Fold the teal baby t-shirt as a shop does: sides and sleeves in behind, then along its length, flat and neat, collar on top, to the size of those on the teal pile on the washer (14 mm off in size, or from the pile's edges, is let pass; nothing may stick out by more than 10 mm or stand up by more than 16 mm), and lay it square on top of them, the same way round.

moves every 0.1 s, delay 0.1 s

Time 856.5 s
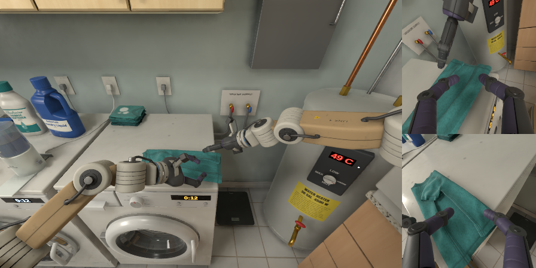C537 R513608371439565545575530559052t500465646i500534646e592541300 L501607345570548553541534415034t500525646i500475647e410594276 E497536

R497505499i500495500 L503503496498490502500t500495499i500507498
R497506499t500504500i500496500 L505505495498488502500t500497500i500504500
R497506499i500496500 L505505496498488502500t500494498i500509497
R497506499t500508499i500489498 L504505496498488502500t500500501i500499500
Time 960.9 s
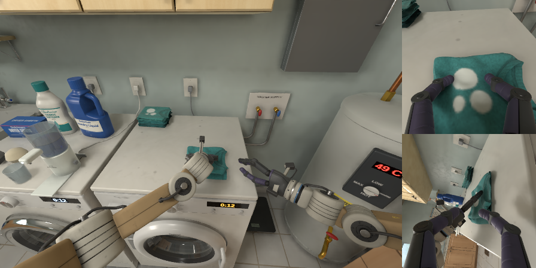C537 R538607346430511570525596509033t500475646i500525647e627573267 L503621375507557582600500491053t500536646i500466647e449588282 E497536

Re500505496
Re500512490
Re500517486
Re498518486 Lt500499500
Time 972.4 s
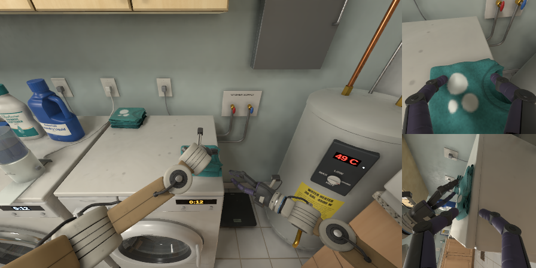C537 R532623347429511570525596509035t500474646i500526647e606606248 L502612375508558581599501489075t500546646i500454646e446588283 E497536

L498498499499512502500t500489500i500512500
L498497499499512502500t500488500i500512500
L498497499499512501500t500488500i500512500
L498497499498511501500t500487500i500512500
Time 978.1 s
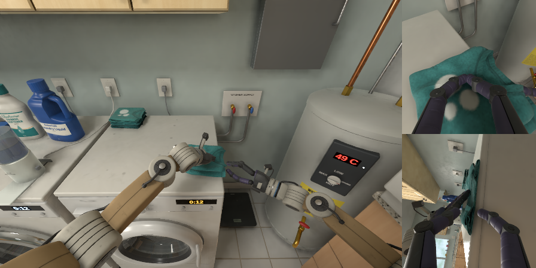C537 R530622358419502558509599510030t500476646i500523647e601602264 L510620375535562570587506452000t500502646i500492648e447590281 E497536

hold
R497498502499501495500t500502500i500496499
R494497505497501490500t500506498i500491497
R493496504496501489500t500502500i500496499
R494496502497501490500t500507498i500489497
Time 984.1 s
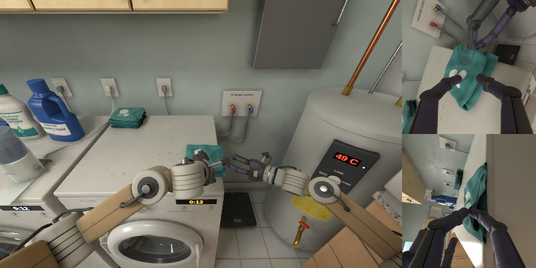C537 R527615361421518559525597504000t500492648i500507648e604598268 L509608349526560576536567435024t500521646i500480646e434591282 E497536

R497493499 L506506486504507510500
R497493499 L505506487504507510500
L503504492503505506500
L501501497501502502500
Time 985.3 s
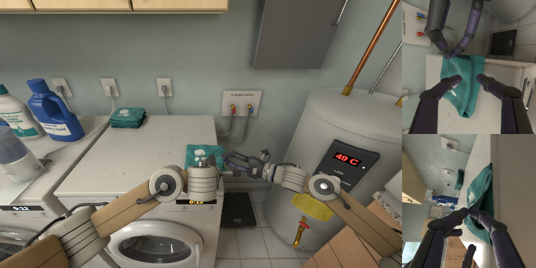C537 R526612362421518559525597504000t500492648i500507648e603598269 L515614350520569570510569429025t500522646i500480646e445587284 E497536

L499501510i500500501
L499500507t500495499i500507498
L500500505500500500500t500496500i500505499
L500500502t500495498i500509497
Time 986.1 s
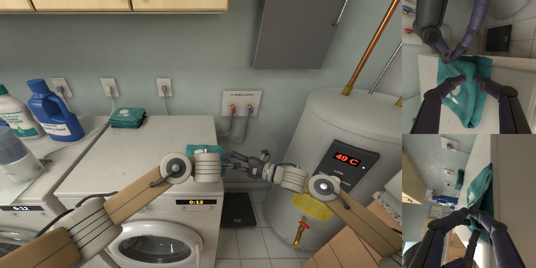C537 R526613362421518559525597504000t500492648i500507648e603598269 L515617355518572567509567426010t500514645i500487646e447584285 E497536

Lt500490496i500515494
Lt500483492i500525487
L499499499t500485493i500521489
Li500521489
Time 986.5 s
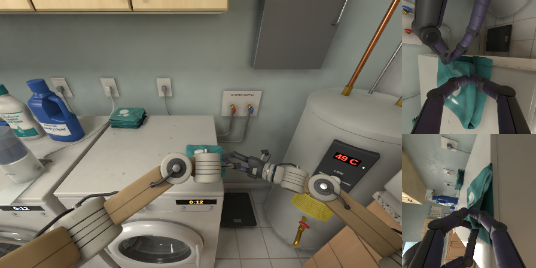C537 R526613362421518559525597504000t500492648i500507648e603598269 L515617355518572567509567426000t500510644i500494644e447584285 E497536

hold
hold
Lt500484492i500522488
L499498498
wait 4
R499499499t500521488i500470482 L499497499
R500500499t500513493i500482490 L499495499
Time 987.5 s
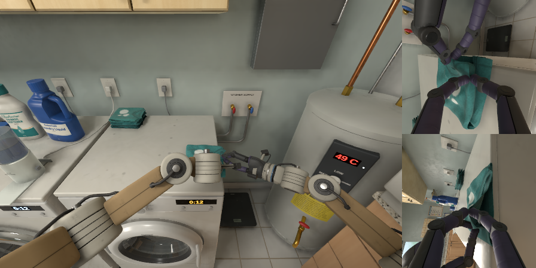C537 R526613362421518559525597504000t500492648i500507648e603598269 L515617355518572567509567426000t500510644i500494644e447584285 E497536

R503501499t500495497i500504497 L498494500
R506501499t500498499i500503499 L497495500
R508501499t500488499i500513499 L497495500
R509501498501499500500t500490500 L497495500
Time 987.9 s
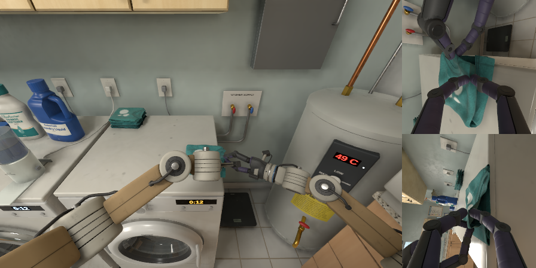C537 R528614362421518559525597504008t500487646i500511646e604597268 L515615356518572567509567426000t500510644i500494644e447583285 E497536

R507501498505496498500t500493500i500508500 L497495500
R505500498510493495500t500499501 L496495499
R504500499512492493500i500500501 L495495500
R504500499512492492500t500501500 L495495500
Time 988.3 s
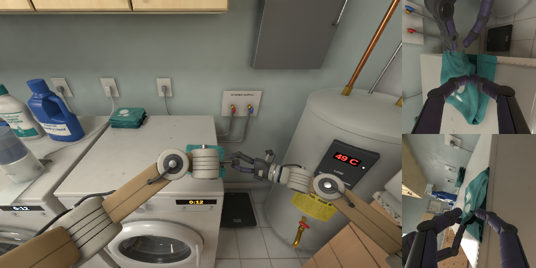C537 R531615362418516555529595515022t500480646i500519646e606596269 L514614356518572567509567426000t500510644i500494644e447583285 E497536

R503500498512492493500e505486512 L496495500
R503500498513491493500 L496496500
R503500498513491492500e504483514 L496497499
R502500498512491492500
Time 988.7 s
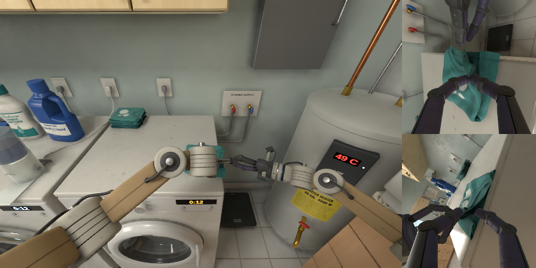C537 R533615361413516547536585538021t500481646i500519647e609589274 L512613357518572567509567426000t500510644i500494644e446584285 E497536

R501499498512492493500
R500500498512492493500i500499500
R501500499512492493500
R500500499512492493500
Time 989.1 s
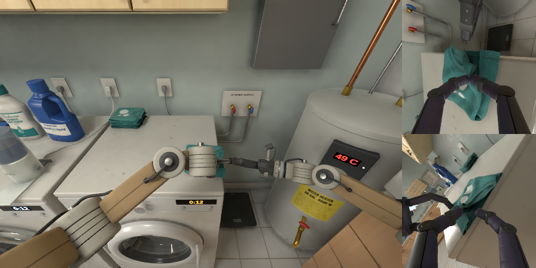C537 R533616361410518539539573556021t500481646i500518647e610581280 L512613356518572567509567426000t500510644i500494644e446584285 E497536

R500500498511492493500
R499500497511492493500
R498500496510493494500
R498500496510493494500
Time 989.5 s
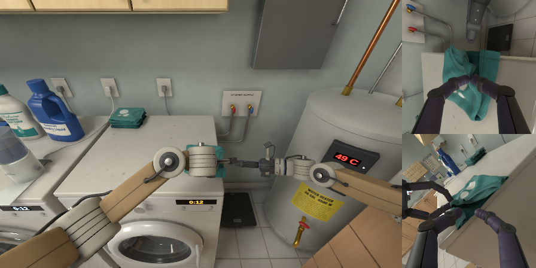C537 R533617360408521532538559571020t500481646i500518647e610574284 L512613356518572567509567426000t500510644i500494644e446584285 E497536

R497500496510493494500
R497500496510493494500
R497500495510494494500
R497500495510494494500
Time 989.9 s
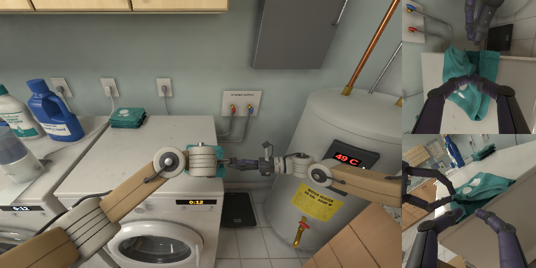C537 R533618359407525527536547581020t500481646i500518647e609570287 L512613356518572567509567426000t500510644i500494644e446584285 E497536

R496500494510493494500
R495501494510493494500
R494501494510493494500
R495500494509493495500
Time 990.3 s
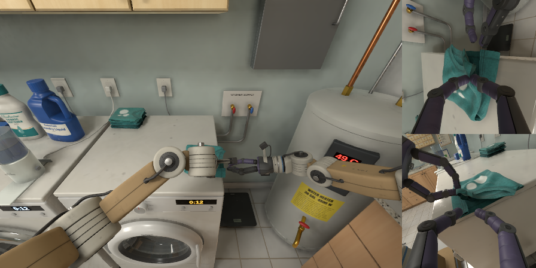C537 R531619357407530521530530591020t500481646i500518647e606565291 L512613356518572567509567426000t500510644i500494644e446584285 E497536

R497499496506496497500
hold
hold
R498498498
hold
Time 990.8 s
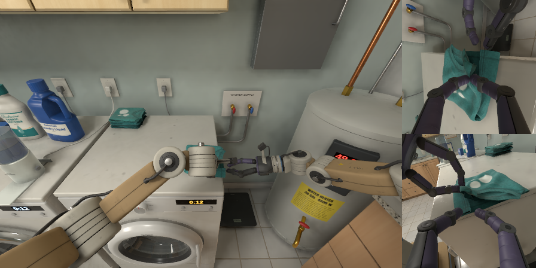C537 R531619356407531520528524593020t500481646i500518647e605564292 L512613356518572567509567426000t500510644i500494644e446584285 E497536

R498498498500500499500
R493499499
R488499499500500499500
R486500498
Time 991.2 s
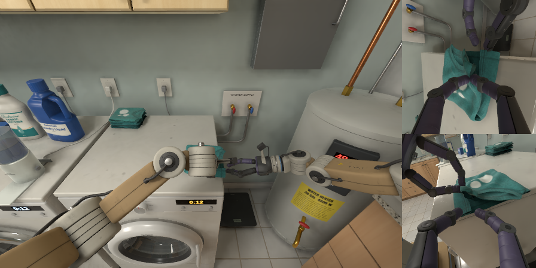C537 R530619356407532520528524593020t500481646i500518647e605563292 L512613356518572567509567426000t500510644i500494644e446584285 E497536

R489500498500500499500t500501500 L499498499
R491501498
R493500498i500499500
R497500498t500504499i500493498
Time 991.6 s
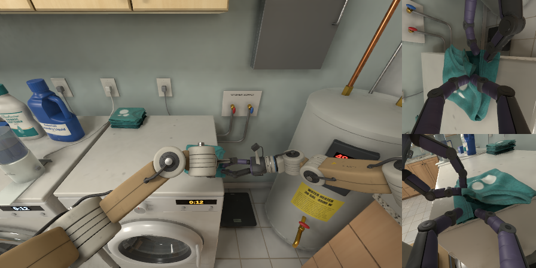C537 R525621356408533519528524593019t500482646i500518647e602563293 L512613356518572567509567426000t500510644i500494644e446584285 E497536

R499500499t500501500i500499500
Rt500505498i500492497
Rt500500501i500501501
Ri500502501
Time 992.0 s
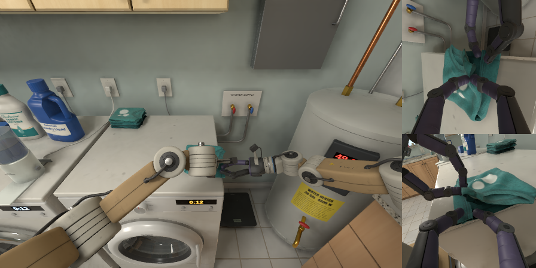C537 R524621356408533519528524593010t500485645i500512645e602564293 L512613356518572567509567426000t500510644i500494644e446584285 E497536

Rt500500501i500500501
Ri500500501
Rt500506500i500495500
R500499499i500495500
Rt500505500i500494500
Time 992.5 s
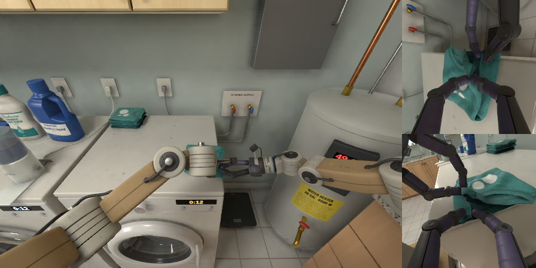C537 R524621356408533519528524593007t500488646i500512647e602564293 L512613356518572567509567426000t500510644i500494644e446584285 E497536

Rt500506500i500494500
Rt500505500i500494500
Rt500506499i500493499
Rt500508499i500492499
Rt500510495i500486493
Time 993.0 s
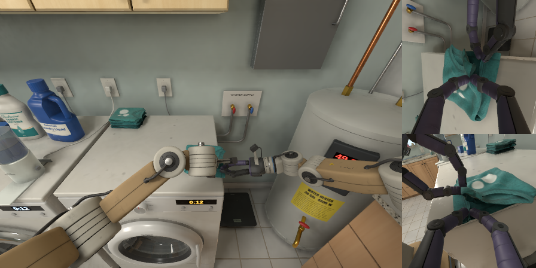C537 R525621356408533519528524593000t500492648i500508649e602564293 L512613356518572567509567426000t500510644i500494644e446584285 E497536

Rt500518491i500474486
Rt500523487i500465479
Ri500469481
R499498499
hold
R500498499
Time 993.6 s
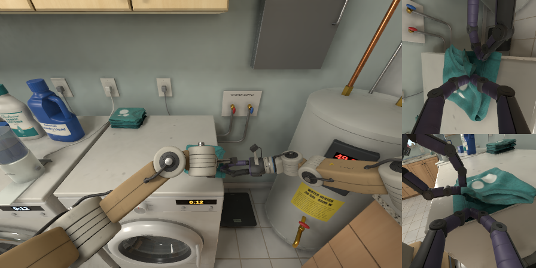C537 R525621356408533519528524593000t500496646i500506648e602564293 L512613356518572567509567426000t500510644i500494644e446584285 E497536

hold
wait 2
R499497498
hold
hold
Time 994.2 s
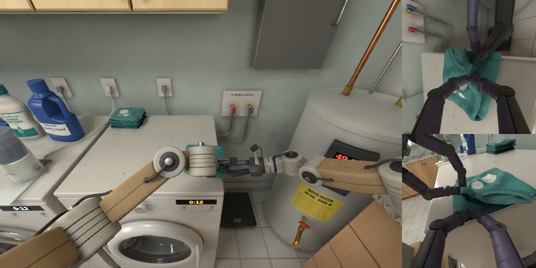C537 R525621356408533519528524593000t500496646i500506648e602564293 L512613356518572567509567426000t500510644i500494644e446584285 E497536

hold
R499496500
R499494500
R499493500
R499494500
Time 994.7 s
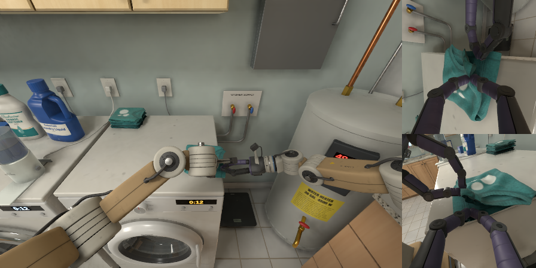C537 R525620357408533519528524593000t500496646i500506648e602563293 L512613356518572567509567426000t500510644i500494644e446584285 E497536

R499494500i500468480
R499494499
Rt500501499i500495497
hold
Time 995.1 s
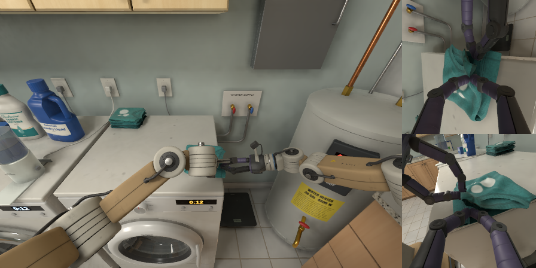C537 R525618357408533519528524593000t500496646i500506648e603562294 L512613356518572567509567426000t500510644i500494644e446584285 E497536

R499498499t500504498i500491496
Rt500513493i500479489
Rt500509496i500485493
Rt500503498i500494497
Rt500502499i500495498
hold
Rt500503498i500494497
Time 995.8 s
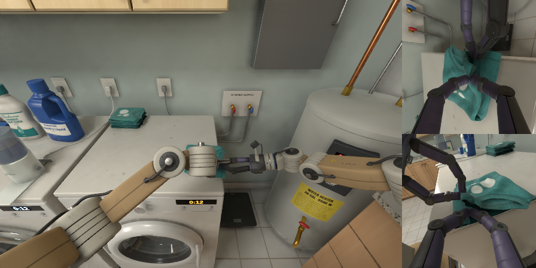C537 R525618357408533519528524593000t500494646i500507648e603562294 L512613356518572567509567426000t500510644i500494644e446584285 E497536

R499498498499501500500t500502498
R500497497495504499500t500498499i500499498
R501496496492508498500t500493500i500506499
R502495496490509498500t500489500i500511500
R502497496490509498500
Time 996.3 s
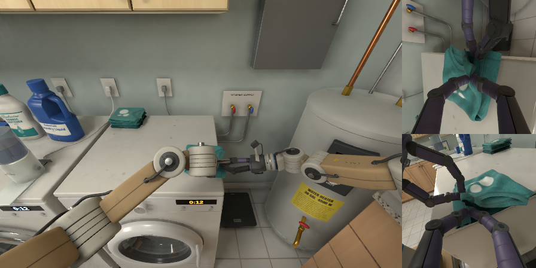C537 R525618357409535523534530589000t500491645i500508646e605560293 L512613356518572567509567426000t500510644i500494644e446584285 E497536

R501497496490509497500t500493500i500508500 L499499499
R501498497490509497500i500505500
R501498497489509498500
R501498498489510498500
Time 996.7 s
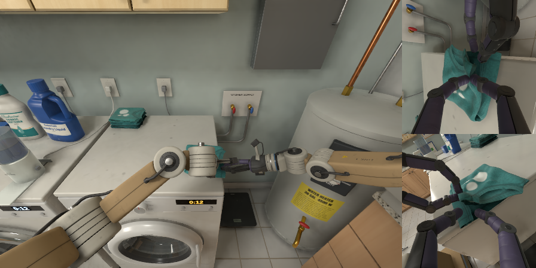C537 R526618356414542529547542577022t500480645i500519647e609554292 L512613357518572567509567426000t500510644i500494644e446584285 E497536

R500499498489510497500
R500500498490509497500t500500501
R500501498490509498500
R500502498490509498500t500499500
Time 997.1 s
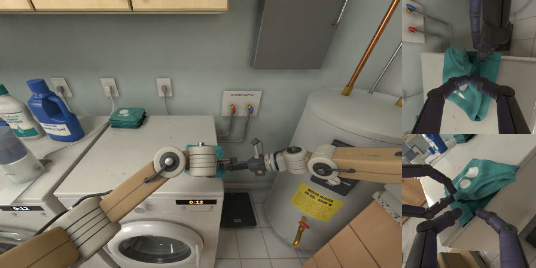C537 R527618356420550534558551563023t500480646i500520647e610551291 L512613357518572567509567426000t500510644i500494644e446584285 E497536

R500502498492508498500
R499503498494505498500
R497504497
R496504497
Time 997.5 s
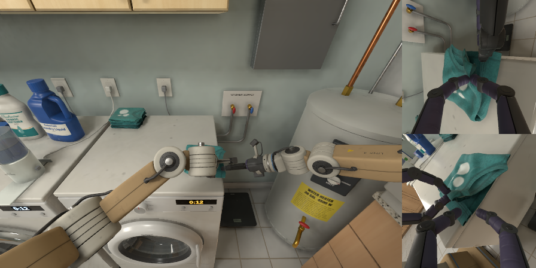C537 R527620355424555535565556551024t500479646i500520647e609551292 L512613357518572567509567426000t500510644i500494644e446584285 E497536

hold
hold
hold
R500496499503498505500i500501500
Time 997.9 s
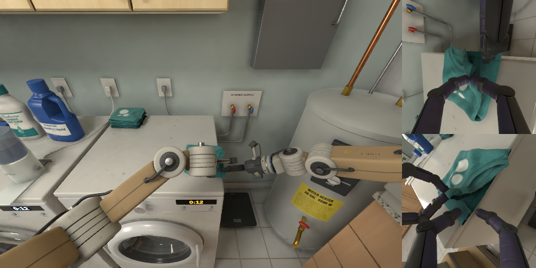C537 R527622355424555535565556551024t500479646i500520647e609551292 L512613357518572567509567426000t500510644i500494644e446584285 E497536

R500493500507496511500
R500493501509494514500
R498493502509493514500
R495496500509493514500
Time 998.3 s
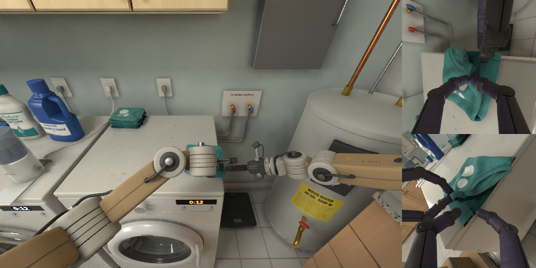C537 R526619356415540534553560560025t500479646i500521647e610559290 L512613357518572567509567426000t500510644i500494644e446584285 E497536

R494499498508494513500
R496502497505496509500
R497503498
R498504498501500501500
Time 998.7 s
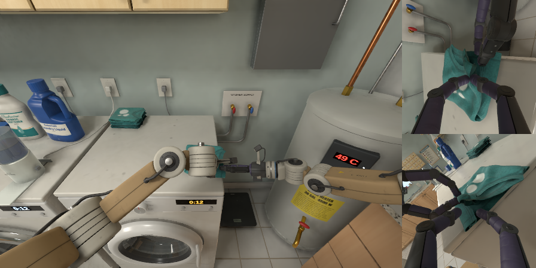C537 R525619355408524530539561569025t500479646i500521647e607568289 L512613357518572567509567426000t500510644i500494644e446584285 E497536

R499504498
R500505498
R500504498
R499502498
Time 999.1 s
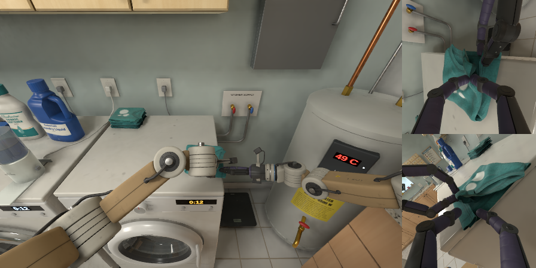C537 R525621355408524531539561569025t500479646i500520647e607569289 L512613357518572567509567426000t500510644i500494644e446584285 E497536

Ri500501500
hold
hold
R501498498497501500500
